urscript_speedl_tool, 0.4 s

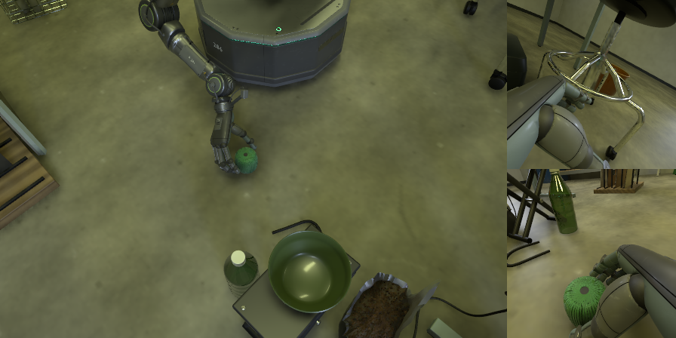R -80 1083 691, 53 78 -33, -53 0 -85, 91, tips 18 2 149, 25 111 150, 5 111 149, -14 113 144, -33 114 127. L 743 786 1324, 4 48 -88, -100 8 -1, 114, tips 18 13 147, 25 -124 148, 5 -124 149, -15 -125 145, -33 -123 122. Camera 1132, -4 86 51, 100 5 0

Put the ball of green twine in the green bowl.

speedl(in_tool([0.001, 0.000, 0.010, 0.00, 0.00, 0.00]), a=5) # right
rq_move(43) # right
set_thumb([0.000, 0.000, 0.000]) # right
set_index([0.000, 0.000, 0.000]) # right
set_middle([0.000, 0.000, 0.000]) # right
set_ring([0.000, 0.000, 0.000]) # right
set_little([0.000, 0.000, 0.000]) # right
speedl(in_tool([0.000, 0.000, 0.000, 0.00, 0.00, 0.00]), a=5) # left
rq_move(0) # left
set_thumb([0.000, 0.000, 0.000]) # left
set_index([0.000, 0.000, 0.000]) # left
set_middle([0.000, 0.000, 0.000]) # left
set_ring([0.000, 0.000, 0.000]) # left
set_little([0.000, 0.000, 0.000]) # left
